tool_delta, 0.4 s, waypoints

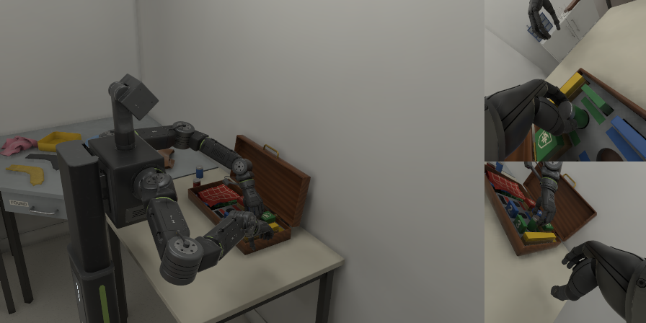R 68 901 1291, 11 98 18, 52 -21 83, 43, tips 12 12 104, 18 67 105, 3 68 105, -11 68 102, -24 69 92. L 47 964 1546, 1 100 0, -45 0 90, 29, tips 12 -20 104, 18 -62 105, 3 -63 105, -10 -57 102, -23 -59 92. Base. Camera 1048, 1 42 91, 100 -2 0

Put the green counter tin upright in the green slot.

R500500500500500500501t500500500i500500500m500500500r500500500 L500500513500500500485t502484496i499511498m500505499r500500500l500500500 B500500500
